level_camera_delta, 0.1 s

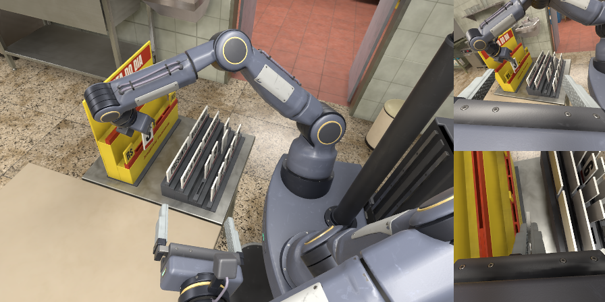R -194 619 647, 21 82 53, 92 2 -38, 4. L -15 462 261, -12 19 97, 93 37 4, 110. Base. Camera 829, 6 73 68, 100 -8 0

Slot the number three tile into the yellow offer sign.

R476508508502493497496 L500500500500500500500
